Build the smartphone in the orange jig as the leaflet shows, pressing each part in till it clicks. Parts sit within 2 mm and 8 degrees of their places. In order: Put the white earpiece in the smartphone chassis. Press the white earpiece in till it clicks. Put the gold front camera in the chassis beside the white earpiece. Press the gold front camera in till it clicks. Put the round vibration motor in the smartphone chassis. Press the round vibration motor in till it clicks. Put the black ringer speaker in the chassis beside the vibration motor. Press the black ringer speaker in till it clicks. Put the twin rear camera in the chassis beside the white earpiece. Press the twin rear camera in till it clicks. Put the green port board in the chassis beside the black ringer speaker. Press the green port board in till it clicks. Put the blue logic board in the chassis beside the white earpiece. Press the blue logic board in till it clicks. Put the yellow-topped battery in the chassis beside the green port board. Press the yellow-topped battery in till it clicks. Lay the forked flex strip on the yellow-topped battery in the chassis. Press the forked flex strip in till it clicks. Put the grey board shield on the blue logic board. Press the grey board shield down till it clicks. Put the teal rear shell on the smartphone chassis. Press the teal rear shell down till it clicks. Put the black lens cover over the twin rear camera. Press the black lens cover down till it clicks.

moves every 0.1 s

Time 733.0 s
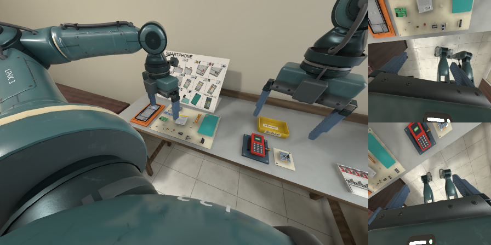C544 R558561304500600500575500433110e599523244 L480574337501600500574500433110e406525322

hold
B501500505
B505502518
B510504536
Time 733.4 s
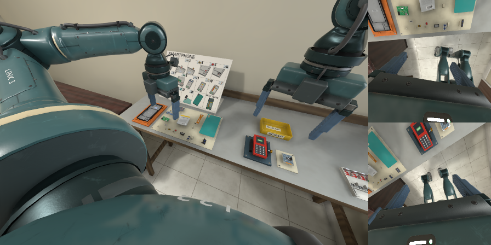C544 R558561304500600500574500433110e599523242 L479574338501600501574500433110e407525323

B514506553
B517507564
B518507567
B517507565
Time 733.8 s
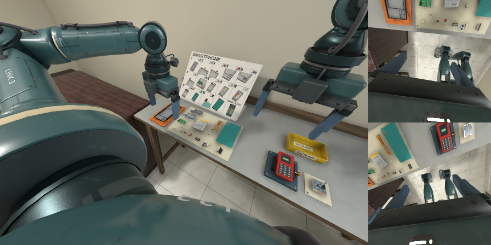C544 R558561304500600500575500433110e599523240 L480574337501600500574500433110e408525323

B514506557
B511505545
B507502527
hold
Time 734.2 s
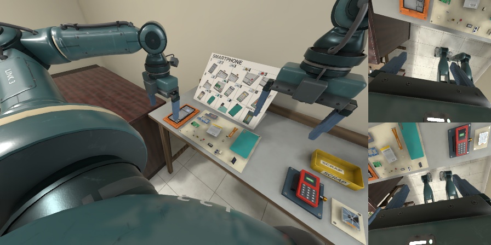C544 R558561304500600499575499433110e599523243 L480574337501600500574499433110e406525322

hold
hold
hold
hold
hold
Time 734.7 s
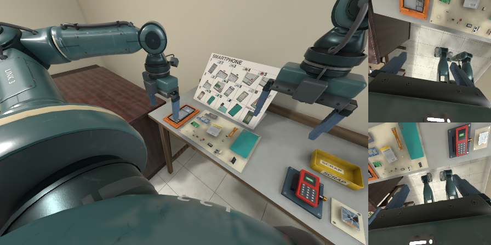C544 R558561304500600500575500433110e599523244 L480574337501600500574500433110e406525322

hold
hold
L499501502500499499500
L499503504499498499500
L498504506499497498500e497507499
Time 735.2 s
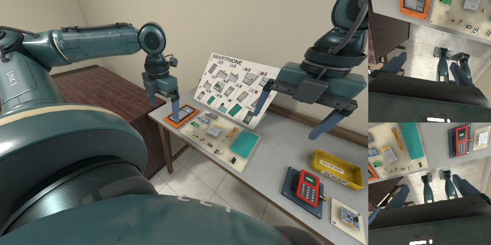C544 R558561304500600500575500433110e599523244 L479575338502600499576498435110e406527322

L498506507499497497500e495509498
L498508508498496496500e495514499
L499510510497496496500e496517501
L500513511497496496500e497520502
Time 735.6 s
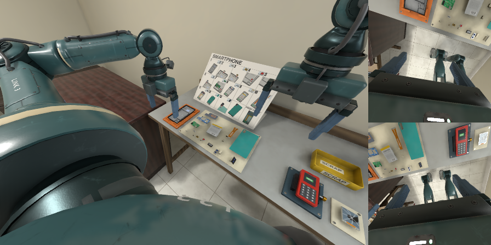C544 R558561304500600500575500433110e599523244 L479579342507600496579492439110e404532322

L501515511497496496500e498523503
L504517510497496495500e500525504
L507519510497497496500e503525506
L510520509496499496500e506524509
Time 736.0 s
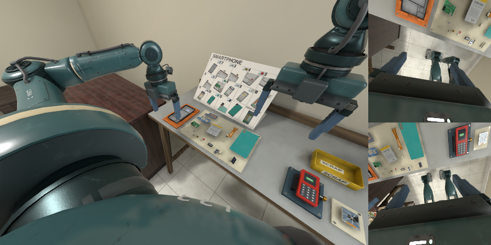C544 R558561304500600500574500433110e599523244 L481586346514599492581484443110e404542323

Re500499499 L514521508496500497500e510525510
L517521507497501498500e513524513
L522521506498503498500e518522515
L523521505499504499500e520518515
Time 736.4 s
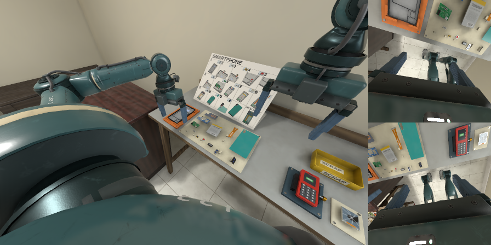C544 R558561304500600500575500433110e599523244 L489595349516598487578479441110e409552328

L524519505500505501500e522512516
L524516504501506502500e524509516
L524514504502506502500e524506515
L522512504503506503500e524504514
